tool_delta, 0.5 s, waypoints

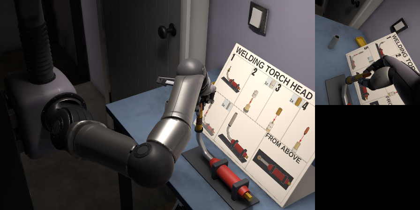R 116 718 982, 0 100 0, 51 0 86, 5, tips 13 27 105, 13 51 105, 5 38 53, -8 36 47. Base. Camera 894, 0 58 81, 100 1 0

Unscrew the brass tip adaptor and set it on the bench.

R501498500500500630507t500495500i499505500m500499504r500500506 B500500500
